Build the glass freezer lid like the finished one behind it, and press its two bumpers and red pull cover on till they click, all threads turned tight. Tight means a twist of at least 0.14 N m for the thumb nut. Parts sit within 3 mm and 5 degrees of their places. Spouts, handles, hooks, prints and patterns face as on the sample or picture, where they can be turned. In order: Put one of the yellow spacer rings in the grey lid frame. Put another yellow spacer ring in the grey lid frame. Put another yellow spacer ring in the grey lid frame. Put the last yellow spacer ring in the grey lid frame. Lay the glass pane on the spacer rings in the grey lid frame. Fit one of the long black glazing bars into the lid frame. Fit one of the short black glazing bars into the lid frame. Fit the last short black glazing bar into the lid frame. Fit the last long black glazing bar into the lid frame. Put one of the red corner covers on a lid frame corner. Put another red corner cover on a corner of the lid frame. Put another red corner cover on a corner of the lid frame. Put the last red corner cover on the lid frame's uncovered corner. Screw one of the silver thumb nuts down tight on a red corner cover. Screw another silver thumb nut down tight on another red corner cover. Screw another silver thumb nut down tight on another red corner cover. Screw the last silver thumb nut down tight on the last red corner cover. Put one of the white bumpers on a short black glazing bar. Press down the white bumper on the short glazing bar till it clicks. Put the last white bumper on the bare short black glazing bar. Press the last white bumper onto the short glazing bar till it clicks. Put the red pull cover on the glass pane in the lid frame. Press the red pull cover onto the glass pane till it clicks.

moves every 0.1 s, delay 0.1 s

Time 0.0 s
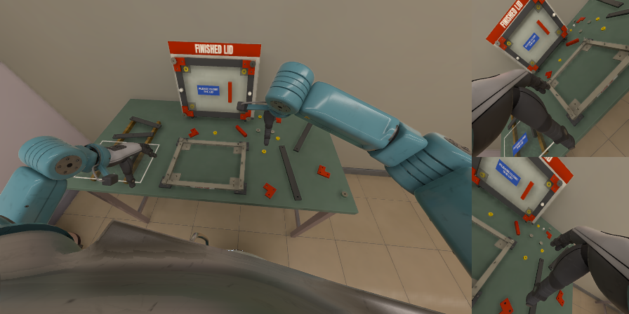C554 R524591345500600500522500598096t515488623i521606624m504606625e583560290 L422612319500600500478500402096t515512623i521394624m504394625e389592235 E514554

hold
E491501
E470503
E450505
E445505
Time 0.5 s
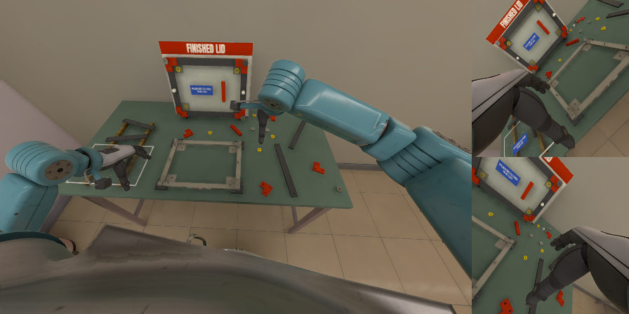C554 R513591347500600500512500599096t515488623i521606624m504606625e577560298 L414612311500600500488500401096t515512623i521394624m504394625e389592224 E508554

E460504
hold
hold
hold
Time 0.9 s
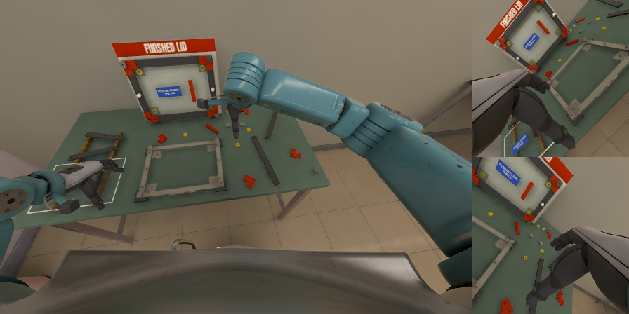C555 R497591348500600500498500600096t515488623i521606624m504606625e568560308 L405612298500600500502500400096t515512623i521394624m504394625e391592209 E500555

hold
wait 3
R499501499499500501500
R497502497498500503500
R494504495496499506500e503502499
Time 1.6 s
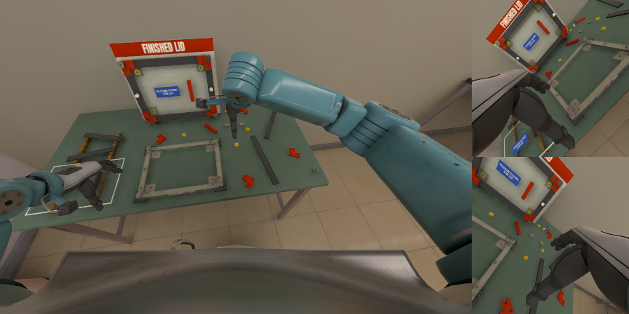C555 R496591348498600498498501600096t515488623i521606624m504606625e568560308 L404612298500600500502500400096t515512623i521394624m504394625e391592209 E500555

R490506492493499510500e506503498
R487507488491499514500e508506497
R484507484488500517500e509508496
R481506480485500520500e510508496
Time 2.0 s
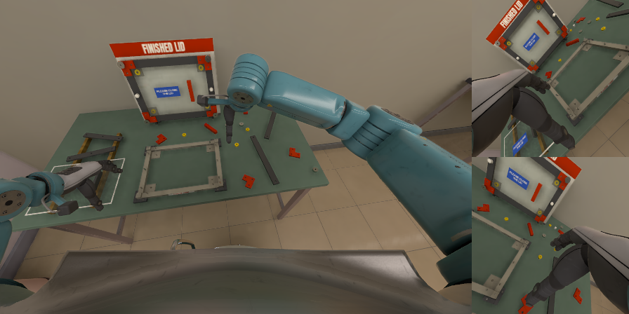C555 R490594342480597485495514599096t515488623i521606624m504606625e570562307 L404612298500600500502500400096t515512623i521394624m504394625e391592209 E500555

R478502477482501524500e512509495
R477497474479503527500e514511493
R477490473476505530500e515512492
R478482473473507532500e517513490
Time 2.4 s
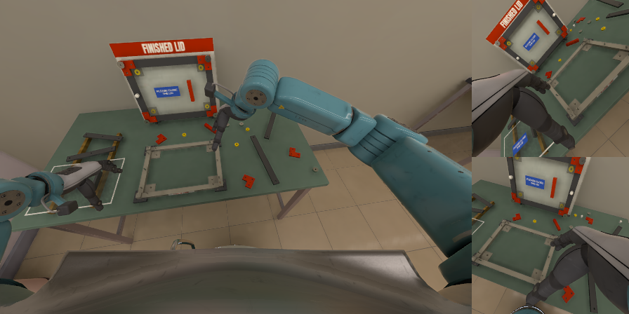C555 R481593332451579463490537593096t515488623i521606624m504606625e574565306 L404612298500600500502500400096t515512623i521394624m504394625e391592209 E500555

R480472475469509534500e518513489
R485463480466511536500e519513488
R492455488462513537500e520514486
R500448497459515538500e521514484
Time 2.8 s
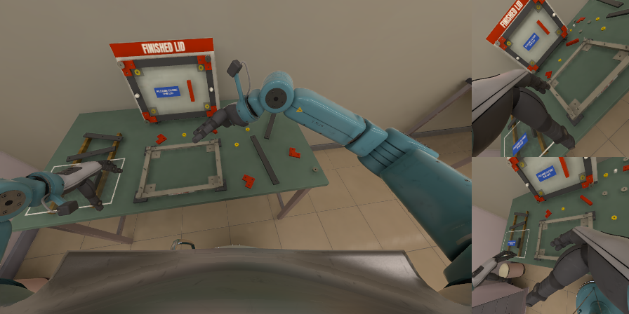C555 R472577322418523448475567570096t515488623i521606624m504606625e582570302 L404612298500600500502500400096t515512623i521394624m504394625e391592209 E500555

R510444509455517539500e521513483
R522445522452518539500e522513482
R534451535450519539500e522512481
R545461545448520538500e521511479
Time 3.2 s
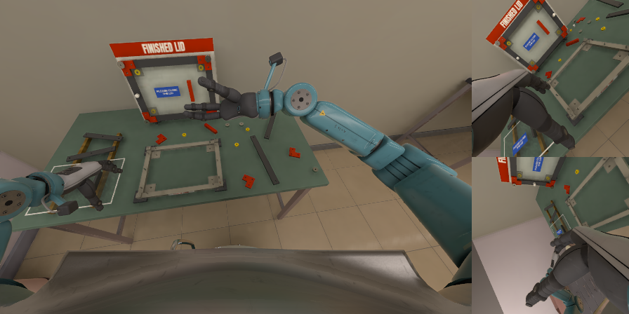C555 R480549331419442489441578522096t515488623i521606624m504606625e593577293 L404612298500600500502500400096t515512623i521394624m504394625e391592209 E500555

R556474552446521538500e521510478
R564490556445521538500e521509477
R571508556446522537500
R576521554447523536500
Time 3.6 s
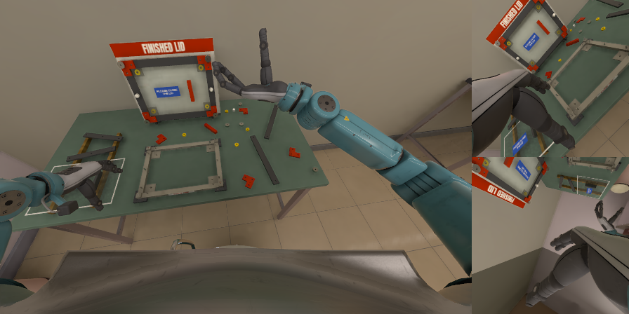C555 R508543358465432564409542494096t515488623i521606624m504606625e602580284 L404612298500600500502500400096t515512623i521394624m504394625e391592209 E500555

R579531547450524536500
R580539537452525535500e514504481
R576547524454526534500
R569553511455525532500
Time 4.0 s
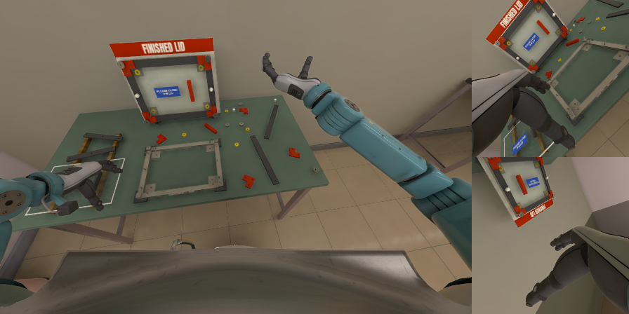C555 R542561376517490598401495516096t515488623i521606624m504606625e609581276 L404612298500600500502500400096t515512623i521394624m504394625e391592209 E500555

R562553500458524530500e511499486
R554546493461523530500e508499490
R545536489464523530500e505498495
R537526486467523530500e503497498
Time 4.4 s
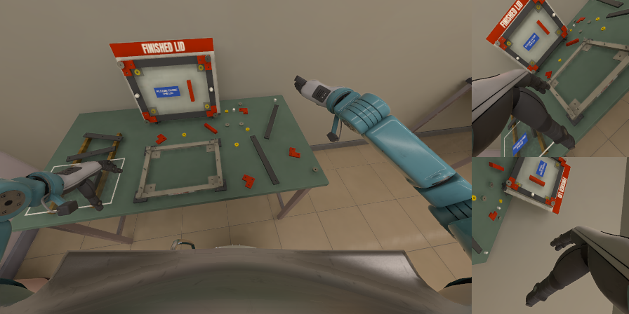C555 R567583373536556575421477556096t515488623i521606624m504606625e613580272 L404612298500600500502500400096t515512623i521394624m504394625e391592209 E500555

R529521482470521528500e502497499
R521517478473518525500e503498499
R515512477475515523500e503498500
R510508477478513520500e502498500
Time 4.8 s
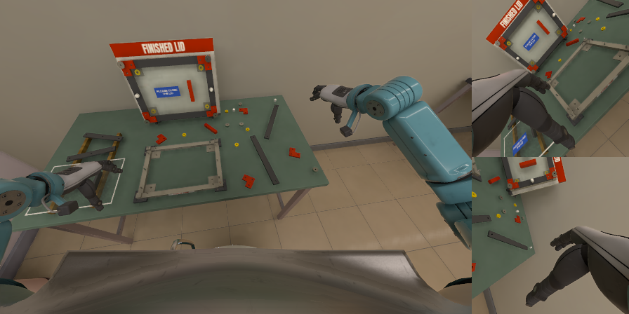C555 R576592363523591535448481584096t515488623i521606624m504606625e614579271 L404612298500600500502500400096t515512623i521394624m504394625e391592209 E500555

R506504478481511517500
R504503479483509514500
R503501482486507511500
R502499486489505508500
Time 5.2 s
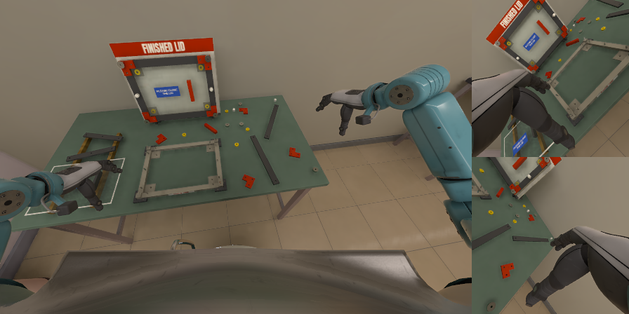C555 R578594353506599508463494593096t515488623i521606624m504606625e616578270 L404612298500600500502500400096t515512623i521394624m504394625e391592209 E500555

R501499490492504506500
R500499494495502504500
hold
hold
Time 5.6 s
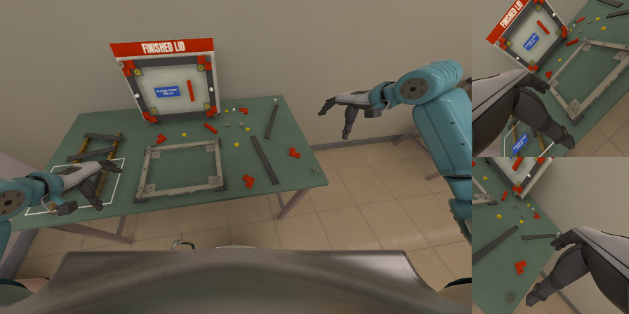C555 R578593350500600500467500594096t515488623i521606624m504606625e616577270 L404612298500600500502500400096t515512623i521394624m504394625e391592209 E500555

L504495512500501500500
L508491525500503500500
L511486537500506500500
L513484544500509500500
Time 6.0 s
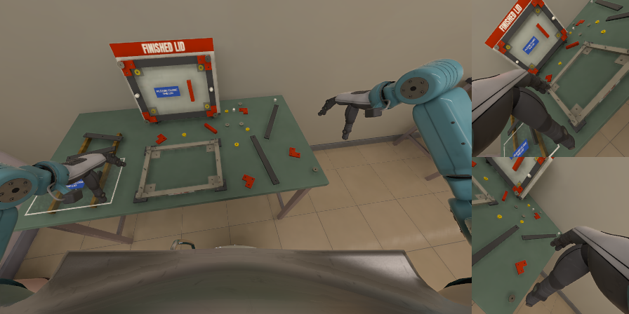C555 R578593350500600500466500594096t515488623i521606624m504606625e616577271 L407608307500600500497500400096t515512623i521394624m504394625e386591221 E500555

L514481548500510500500
L515481549501511500500e492487559
L515481548501511500500e501491556
L515482547501510500500
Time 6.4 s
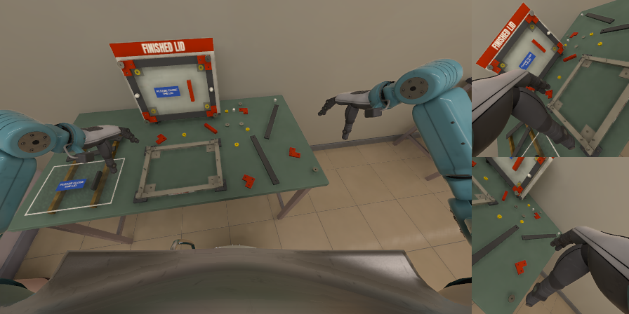C555 R578593350500600500466500594096t515488623i521606624m504606625e616577270 L412601327499600499482499402096t515512623i521394624m504394625e381585246 E500555

L514484543501509499500
L512486537501508499500
L509489528
L507492520
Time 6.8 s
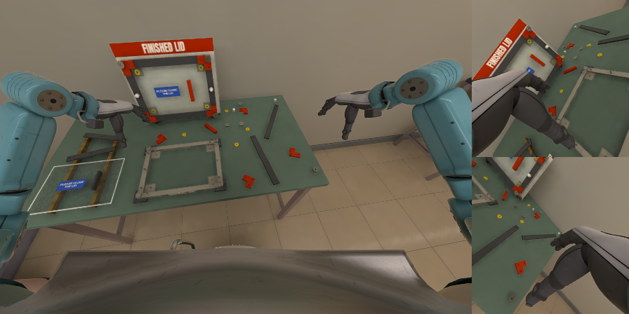C555 R578593350500600500466500594096t515488623i521606624m504606625e616577270 L417595343500600500472500404096t515512623i521394624m504394625e385582263 E500555

L504496511
hold
hold
L500500500500501500500
hold
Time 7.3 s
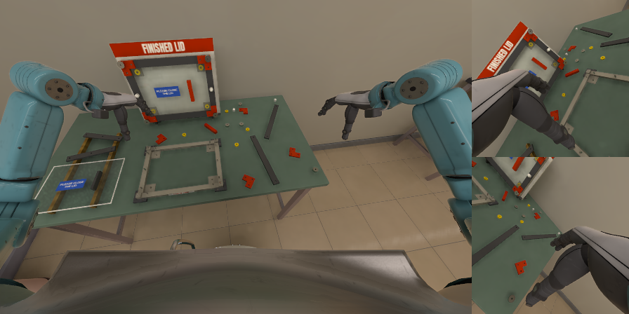C555 R578593350500600500466500594096t515488623i521606624m504606625e616577270 L418594346500600500472500404096t515512623i521394624m504394625e386582266 E500555

L500500500500500500500
R500502500e498504500 L500502500
R500507500e499508500 L500506500e499505500
R500513500e501512500 L500513500e497510500
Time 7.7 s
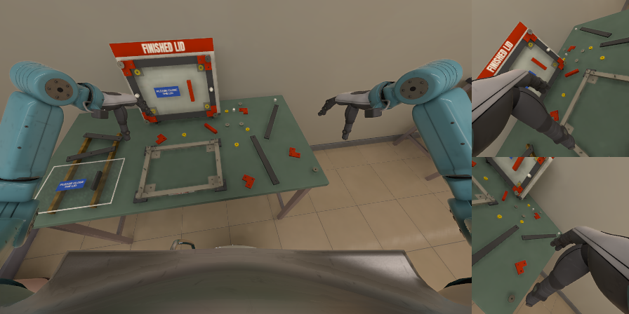C555 R578594350500600500466500594096t515488623i521606624m504606625e616578270 L418594346500600500471500404096t515512623i521394624m504394625e386582266 E500555

R500519500e503516500 L500519500e496515500
R500524500e503519500 L500524501e495518499
R500527500e503521499 L500527501e496520499
R500524501e503520500 L500525500e496520500
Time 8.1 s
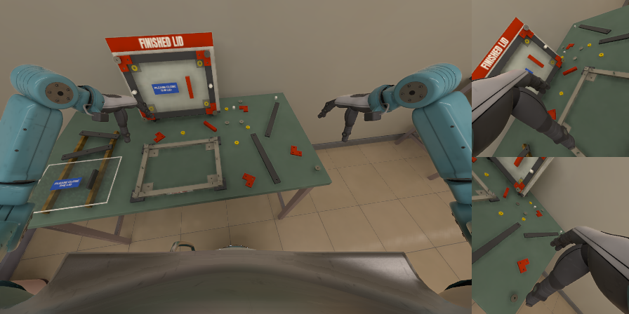C555 R578595348500600500466500594096t515488623i521606624m504606625e617579268 L418595344500600500471500404096t515512623i521394624m504394625e384582264 E500555

R500521500e503519502 L500522500e496520501
R500521500499500500500e503520502 L500521500e497520502
R500521500e503520502 L500521500e497520502
R500521500e503520501 L500521500499500500500e496520502
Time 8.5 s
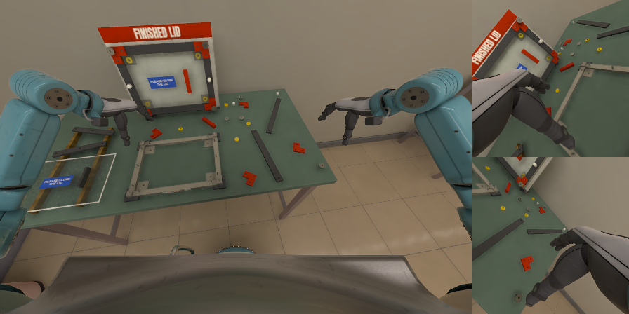C555 R578596346500600499466501594096t515488623i521606624m504606625e618578266 L418596342500600500471500404096t515512623i521394624m504394625e383582261 E500555

R500521500e503520501 L500521500e496519502
R500521500e503520501 L500521500e496519501
R500522500e503520500 L500522500e496520500
R500521500e504519501 L500521500e496519500
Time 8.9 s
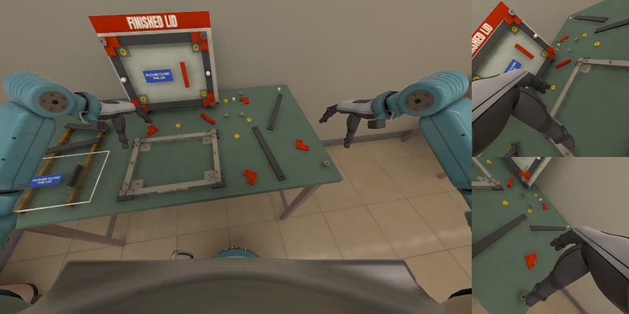C555 R578596343500600499466501594096t515488623i521606624m504606625e620577264 L418596339500600499471499404096t515512623i521394624m504394625e382581259 E500555

R500520500e504518501 L500519500e495518501
R500520500e504518501 L500519500e495518501
R500519500e505518501 L500519500e495518500
R500516500e505516501 L500516500501500500500e494516501
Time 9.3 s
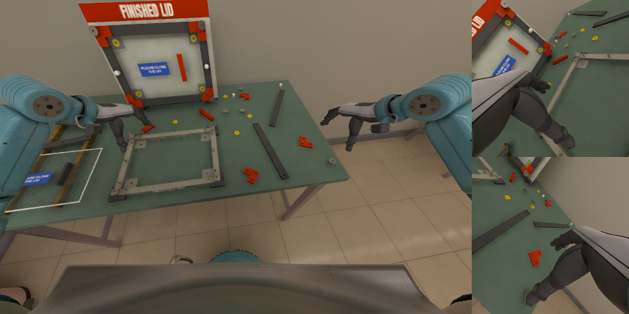C555 R578595339500600499466501594096t515488623i521606624m504606625e621576261 L418595335500600499471499404096t515512623i521394624m504394625e380579256 E500555

R500510500501500500500e505512502 L500510500e494511502
Re504505501 L500504499e495504501
hold
R500499499
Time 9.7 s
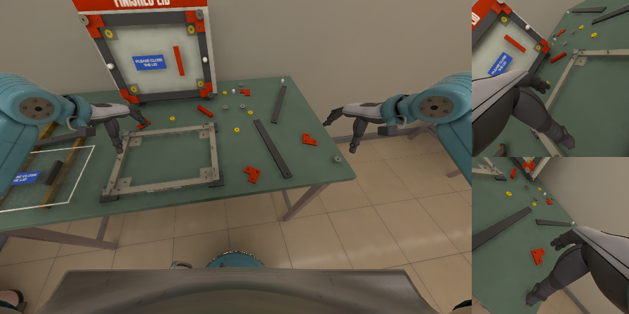C555 R578592337500600500466500594096t515488623i521606624m504606625e623573259 L418592332500600500472500404096t515512623i521394624m504394625e378575253 E500555

hold
hold
hold
hold
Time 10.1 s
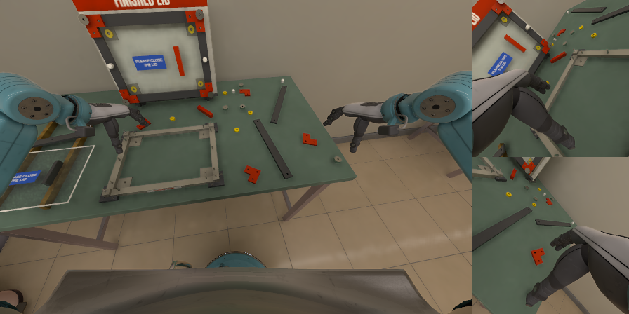C555 R578593337500600500466500594096t515488623i522605624m504606625e623573259 L418593333500600500472500404096t515512623i521394624m504394625e378576254 E500555

Ri501500500
Ri502500500m501500500
Rm502500500
Ri502500500m502500500
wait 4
B503500503
B512498512
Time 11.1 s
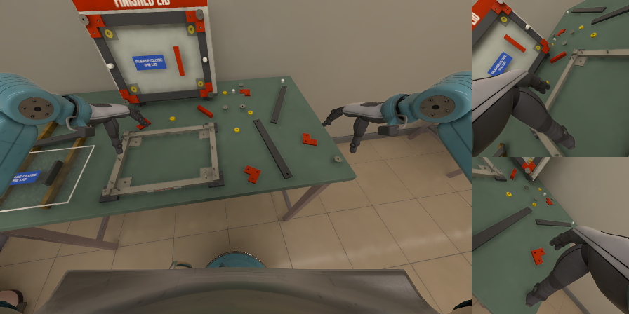C555 R578593337500600500466500594096t515488623i524605624m506606625e623573259 L418593333500600500471500404096t515512623i521394624m504394625e378576254 E500555

R500501501 B526497525
B539496538
B549496548
B556495555
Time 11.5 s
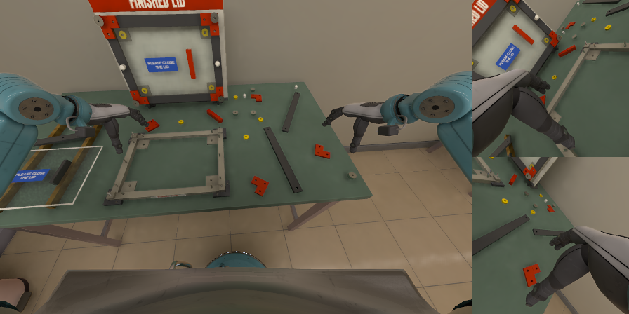C555 R578593337500600500466500594096t515488623i524605624m506606625e623573259 L418593333500600500472500404096t515512623i521394624m504394625e378576254 E500555

B560495559
B560495560
B558496558
B552496552
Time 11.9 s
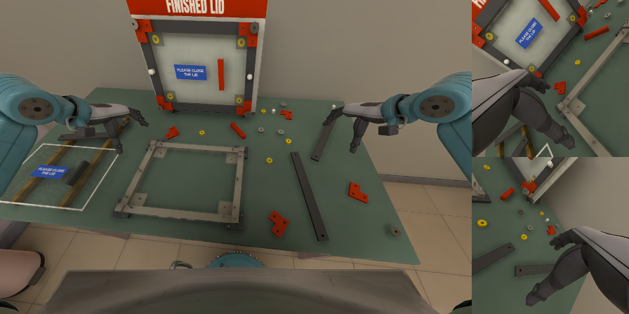C555 R578593337500600500466500594096t515488623i524605624m506606625e623573258 L418593332500600500472500404096t515512623i521394624m504394625e378576253 E500555

B543496543
L500499499 B532497532
B520498520
hold
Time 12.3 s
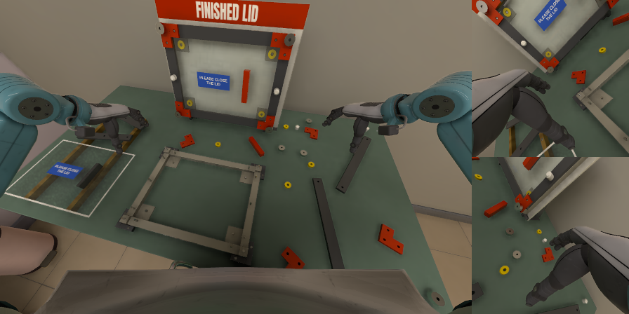C555 R578593337500600500466500594096t515488623i524605624m506606625e623573258 L418593332500600500471500404096t515512623i521394624m504394625e378576253 E500555

hold
hold
hold
hold
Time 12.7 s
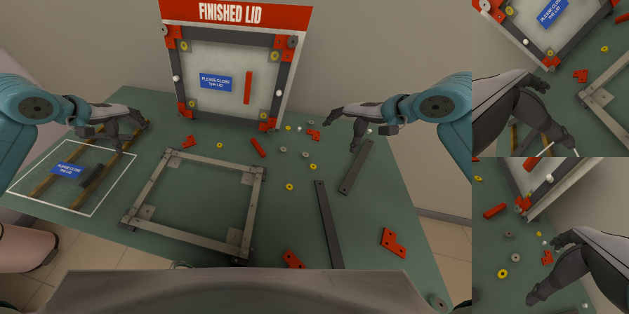C555 R578593337500600500466500594096t515488623i524605624m506606625e623573259 L418593333500600500472500404096t515512623i521394624m504394625e378576254 E500555

hold
hold
R497502513t500503501i500494501m500497500
R493505527t500508501i500488501m500491500
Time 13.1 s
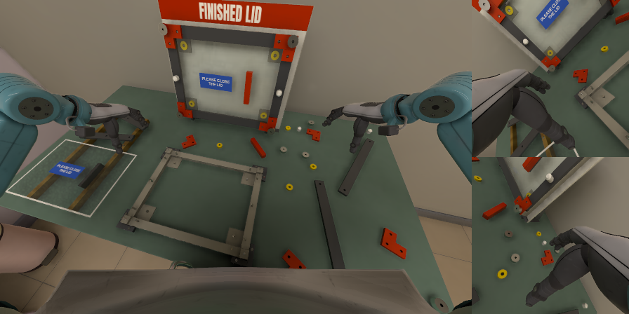C555 R578593339500600500466500594096t515488623i524603625m506606625e622573260 L418593333500600500472500404096t515512623i521394624m504394625e378576254 E500555

R489507539500501500500t500511501i500486500m500488500
R487508547t500512500i500489500m500488500
R486508551500501500500t500511500i500488500m500488500
R484509551t500512500i500487500m500488500
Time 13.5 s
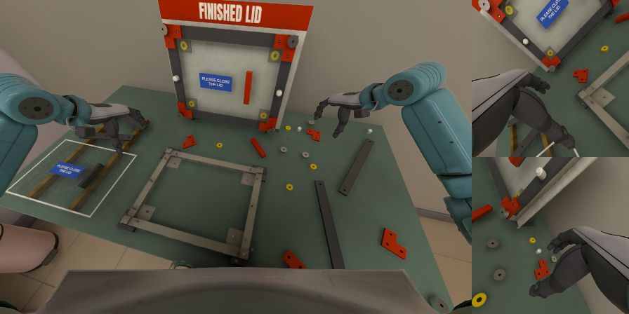C555 R572596357500600499467501595071t515503624i524587625m506591625e610576276 L418593333500600500472500404096t515512623i521394624m504394625e378576254 E500555

R482511550501502500500t500513500i500488500m500488500
R479513547t500512500i500488500m500488500
R472520536t500511500i500495500m500488500
R468527523501501499500t500510500i500495500m500490500
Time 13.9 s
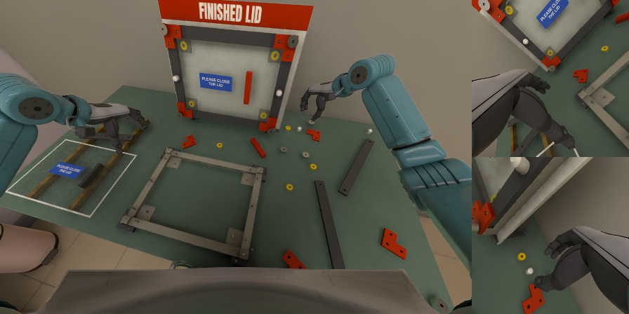C555 R563602375500600499469501595041t515517624i524572625m506575625e596575289 L418593333500600500472500404096t515512623i521394624m504394625e378576254 E500555

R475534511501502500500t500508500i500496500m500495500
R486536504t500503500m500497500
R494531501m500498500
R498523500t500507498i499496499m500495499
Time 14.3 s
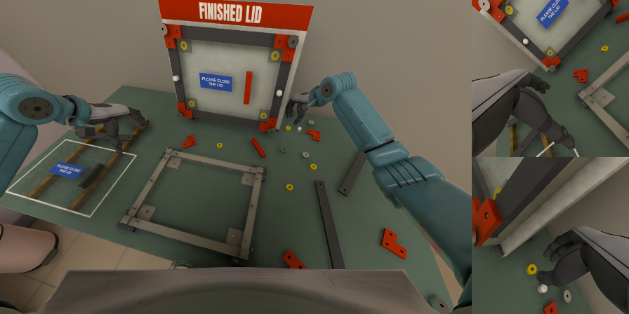C555 R555616378500600499471500596030t515524625i524568625m506569625e589580290 L418593333500600500471500404096t515512623i521394624m504394625e378576254 E500555

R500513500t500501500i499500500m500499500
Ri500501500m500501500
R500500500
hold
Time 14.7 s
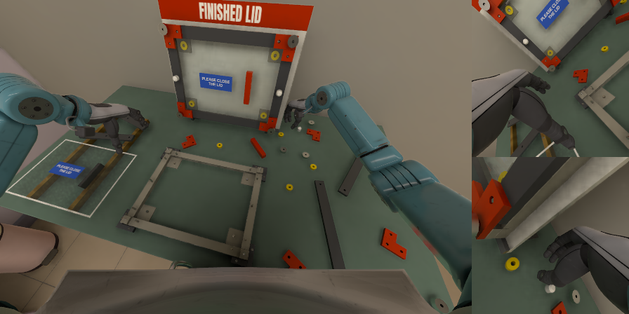C555 R555619378500600500471500596028t515525624i524568625m506568625e589581289 L418593333500600500472500404096t515512623i521394624m504394625e378576254 E500555

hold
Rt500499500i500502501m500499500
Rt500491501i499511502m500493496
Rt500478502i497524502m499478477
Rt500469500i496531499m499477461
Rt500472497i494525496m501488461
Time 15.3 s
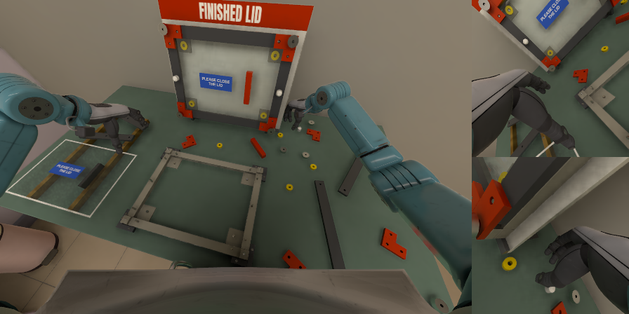C555 R555619378500600500471500596044t515510627i522587628m505551610e589582289 L418593333500600500472500404096t515512623i521394624m504394625e378576254 E500555

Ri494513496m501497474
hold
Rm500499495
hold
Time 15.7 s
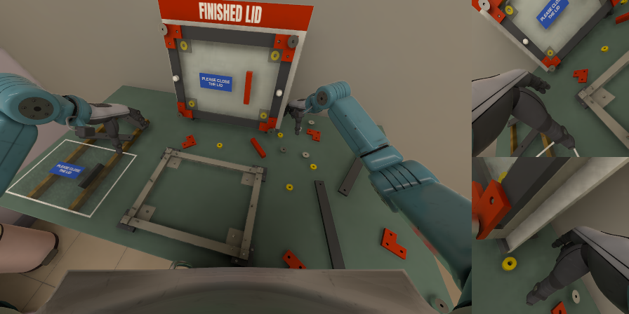C555 R555619378500600500471500596071t515488623i515605624m506544576e589581289 L418593333500600500472500404096t515512623i521394624m504394625e378576254 E500555

hold
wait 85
R499500497499502504500t500501500i500496501
R498500494498504509500t500506502i500487502
R499500492497505511500t500511501i500483501
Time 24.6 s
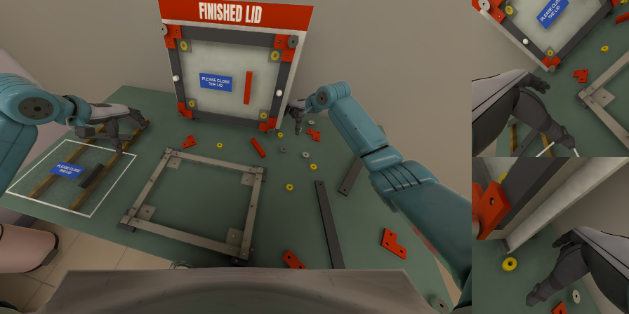C555 R555619377496600499472500596070t515489623i515603624m506544575e589582288 L418593333500600500472500404096t515512623i521394624m504394625e378576254 E500555

R498500493497505512500t500515501i500486501
R497501493497505512500i500488500
R498501493498505512500t500510500i500487500
R498501492498506512500t500511500i500488500
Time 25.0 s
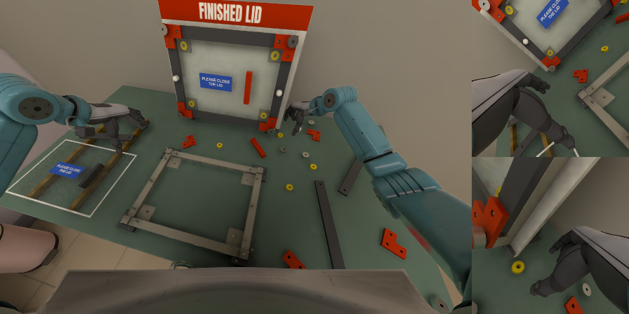C555 R553619374479598495480500598045t515504625i515583625m506544575e591585285 L418593333500600500472500404096t515512623i521394624m504394625e378576254 E500555

R497501492498506512500t500511500i500488500
R497501493498505512500t500510500i500495500
R497502493499505511500t500509500i500495500
R496502493499504510500t500509500
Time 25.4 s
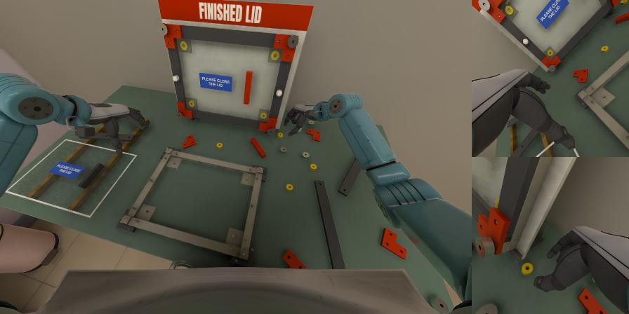C555 R551619371462592495487500599026t515516625i515571626m506544574e592589280 L418593333500600500471500404096t515512623i521394624m504394625e378576254 E500555

R495501493499503508500t500503499i500494499
R495500494t501515496i502482495m500500497
R494501494t500503500i499500500m501500500
Rt501508499i501495499m500500499
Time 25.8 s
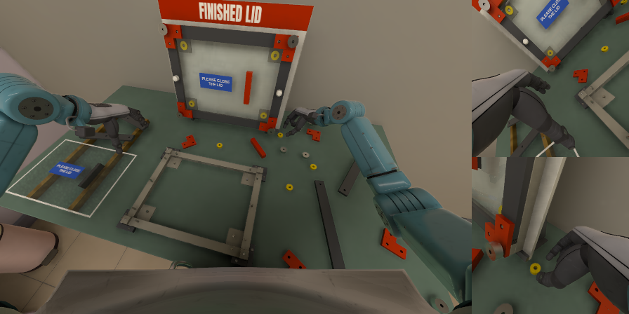C555 R549620368453588496491500600008t515528623i517559623m506544573e593591277 L418593333500600500472500404096t515512623i521394624m504394625e378576254 E500555

Rt500496501i499509502m500500502
Rt500497501
Rm500500501
hold
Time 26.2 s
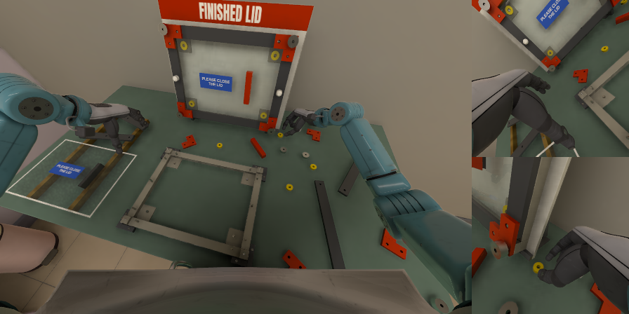C555 R549620368453588496491500600013t515527624i516566625m506544574e593592277 L418593333500600500472500404096t515512623i521394624m504394625e378576254 E500555

R498501500
R496502501
R495502501
R495502502
